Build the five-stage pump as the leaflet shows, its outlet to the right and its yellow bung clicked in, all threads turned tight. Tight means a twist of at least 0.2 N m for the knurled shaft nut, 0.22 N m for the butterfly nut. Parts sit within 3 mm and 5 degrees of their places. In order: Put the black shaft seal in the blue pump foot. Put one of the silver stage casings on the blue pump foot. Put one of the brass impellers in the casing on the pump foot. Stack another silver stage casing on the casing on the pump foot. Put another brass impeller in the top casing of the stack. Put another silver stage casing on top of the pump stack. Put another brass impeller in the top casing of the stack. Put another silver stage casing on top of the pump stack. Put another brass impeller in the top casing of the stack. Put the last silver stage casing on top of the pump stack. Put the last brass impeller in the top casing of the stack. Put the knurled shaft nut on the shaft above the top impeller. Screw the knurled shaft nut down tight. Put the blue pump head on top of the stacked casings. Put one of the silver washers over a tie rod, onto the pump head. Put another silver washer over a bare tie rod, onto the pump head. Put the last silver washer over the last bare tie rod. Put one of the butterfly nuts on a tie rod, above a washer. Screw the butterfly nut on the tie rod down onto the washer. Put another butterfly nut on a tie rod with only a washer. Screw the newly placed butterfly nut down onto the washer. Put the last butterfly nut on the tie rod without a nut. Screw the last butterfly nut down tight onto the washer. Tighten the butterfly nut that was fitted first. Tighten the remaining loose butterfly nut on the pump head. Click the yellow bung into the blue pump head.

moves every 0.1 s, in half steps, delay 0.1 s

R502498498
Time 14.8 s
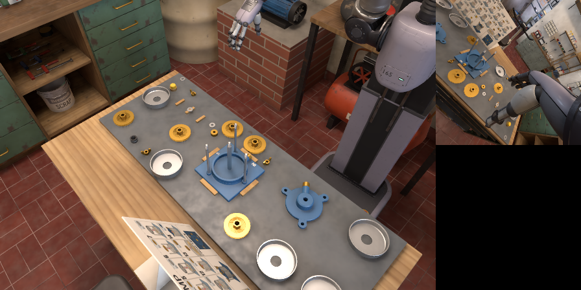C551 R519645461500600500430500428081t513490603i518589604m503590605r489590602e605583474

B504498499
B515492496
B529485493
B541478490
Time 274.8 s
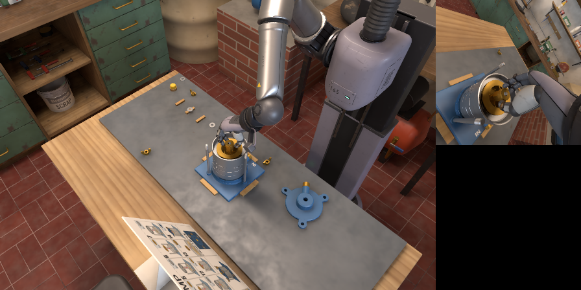C551 R504686396500600501416500555023t508524603i521562606m504558605r491536546e536598443

Rm501498499
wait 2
R502498498498498502500m500496499
R502498498498490502500
R502498500498456502500e496488530
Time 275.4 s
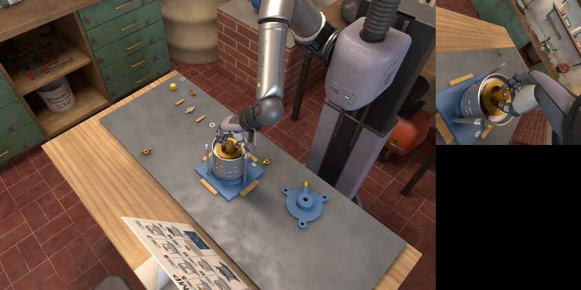C551 R504686396500600500415500553022t508524603i521560606m505557604r491536546e536598444

R502498500500416500500m500496499
R502498502500384500500e482478586
R504498502500368500500
R504500502500364500500t500501500m500497499e464498614
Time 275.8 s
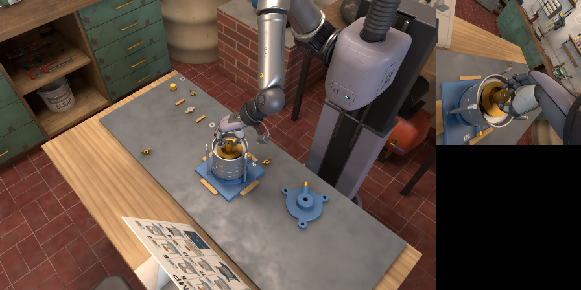C551 R504686396500600500400500504022t508523603i521560606m505556604r491536546e534594454

R506500502500370500500
R506500502500404500500m499498499
R506498500500444502500
Rm500498500
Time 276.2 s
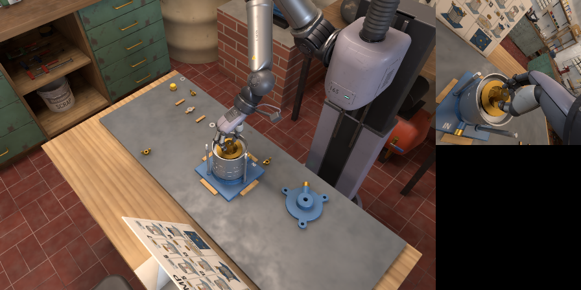C551 R504686397500600500413500451021t508524603i521560606m504555604r491536546e529595467

hold
R504500498500498500500m501499500
hold
hold
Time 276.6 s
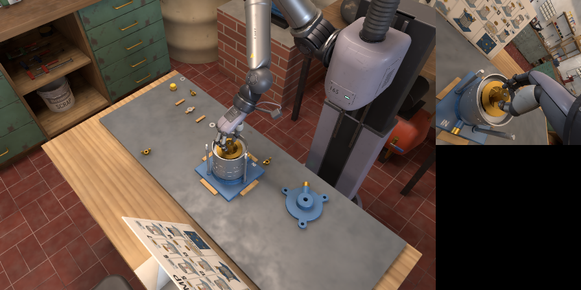C551 R504686397499600500416499445021t508524603i521560606m504556605r491536546e529596470

R504500500500504498500t504501502i499494500m501500501r501498509
Rm501501501
R504500500t504502501i500493499
Rt502505499i499496499m500496499
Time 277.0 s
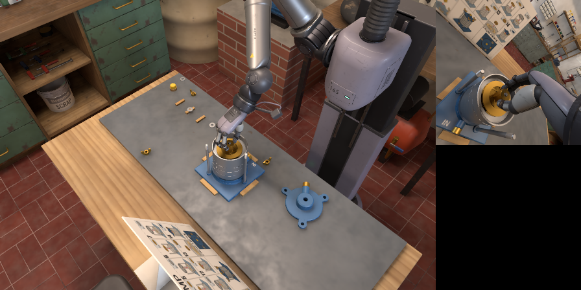C551 R504686397500600500416500446020t511524605i520557606m505558606r492534554e529596470

Rt502517494i499490497m500490497r500500499
Rt504527487i498484494m499485493r500500497
Rt504529487i498483494m499484493
Rt503529486i497482493m499483492r500500498
Rr500500498
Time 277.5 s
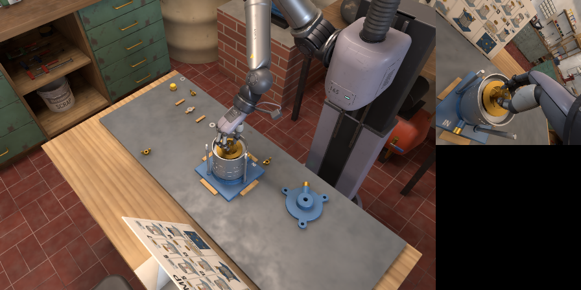C551 R504686397500600500415500447015t513527604i521555605m504556605r492534553e529596469

Rt503528487i496484494r500500498
Rt503526488i496485495m501484493r500500498
hold
Rt503524489i497487495m501485494r500500498
Rt502522491i498487496m500486495
R502498504500508500500t502520492i498488496m500487495r500501498
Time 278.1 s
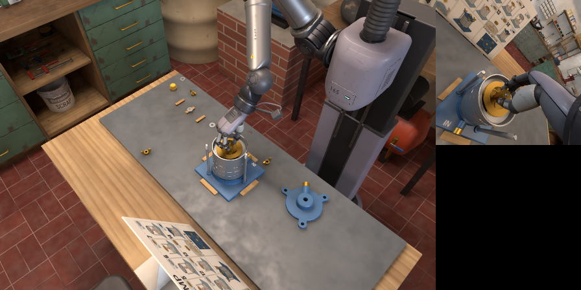C551 R505686396500600500416500446015t512527604i520554605m504556605r492534549e529596469

R502498502500544500500
R502498500502584500500t501518493i498489496m501487495
R502498498502618500500r499501499e534492400
R502498498502634500500i498490497
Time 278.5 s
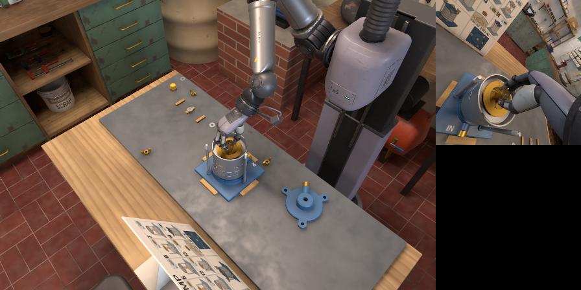C551 R504686396501600500405501469016t509527604i521553605m505557605r492535548e530595465

R502498498500640500500t506518493m499488495
R502498498502632500500t509518494i497493498e518524402
R504498500502596500500t512517495
R506498502502556500500t514517495
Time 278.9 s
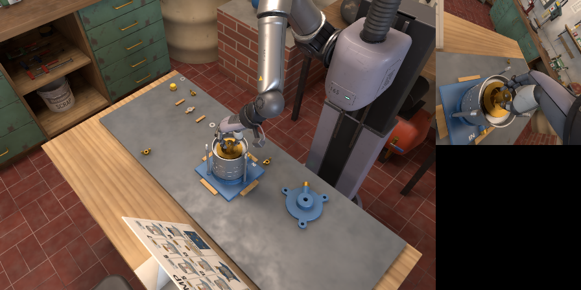C551 R504686395501600499408501540014t503528603i521551605m506557605r491536547e535596448

Rm499486495
R508498508
Rt501515494i499495498m499483493
hold
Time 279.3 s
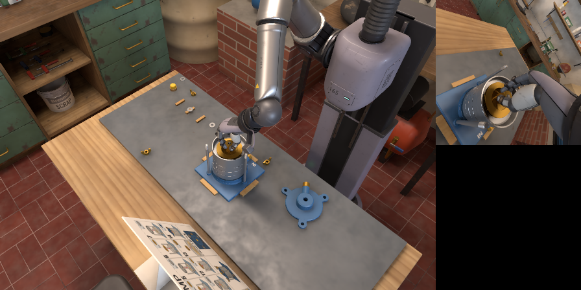C551 R503686395500600500416501554010t516531603i520549604m506558606r491536547e535598443

Rt498511496i499496499m498487496
R504498502t497507498i499499500m498489497
R502498496t496505498i499500500m499490497
R500498496t496503499i500501500m500490497
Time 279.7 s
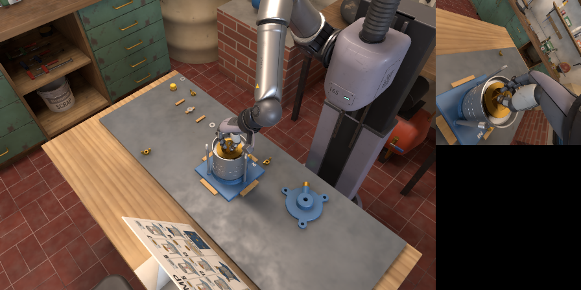C551 R503686395500600500416500555010t516531603i520549605m505558606r491536547e535598443

Rt496502499i500502500m500491497
Rt496501500
Ri500502501m499493498r500500501
Rt497501500
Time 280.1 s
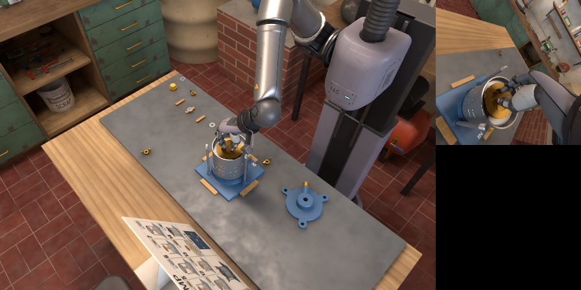C551 R503686395501600500416500555013t514528604i520551605m506557606r491536547e535599442

Ri500499500r501500502
Rt498501500m500495499r500500501
Rt500501500i500499500m500498500r500500499
Rt500499500i500502500m500501500
Rt500498499i500504500m500502499
Rt500496500i500505500m500503499
Rt500495500i500505500m500504500
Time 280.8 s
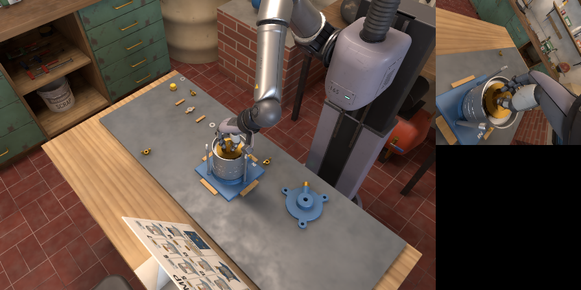C551 R503686394501600500416501555017t513527604i520553605m505560606r491536547e535599442

Rt500494500i500505500m500503500r500499504
Rm500501500
Rt499496500m500497499r500499505
Rr500499504
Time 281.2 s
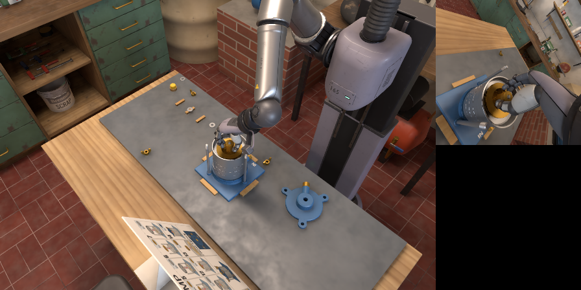C551 R503686394501600500416501554027t513521604i520558605m505563606r491535550e535599442

Rr500499504
Rm500499500
hold
hold
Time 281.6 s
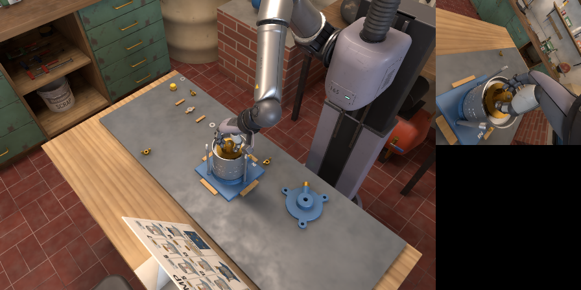C551 R503686394501600500416501554028t513519604i520559605m505560605r491534555e535599442

R502500498e482508506
Re458522518
Re436536528
R502500500m500499500e426548534
Re424558534
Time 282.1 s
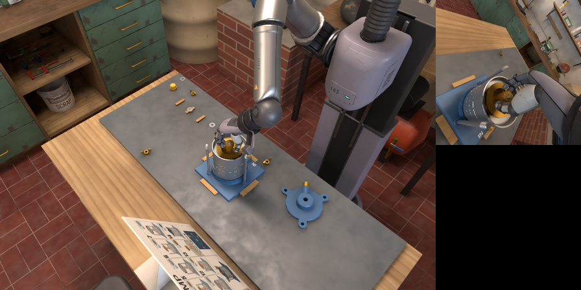C551 R503686394501600500416501554028t513519604i520559605m505561605r491534555e530601444

Rm500498500e432558530
hold
hold
hold
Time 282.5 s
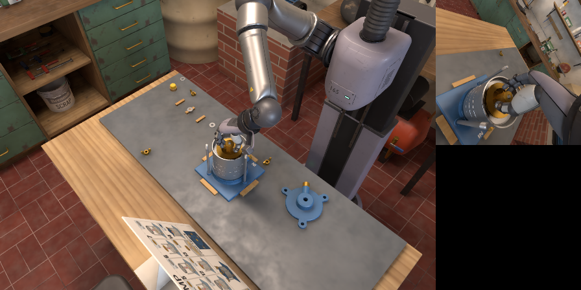C551 R503686394501600500416501554028t513519604i520559605m505560605r491534555e520609449

hold
hold
R504472498500496500500t500492500i500508500m499507499e500494512
R506446496500490500500t500485500i500515500m499517499
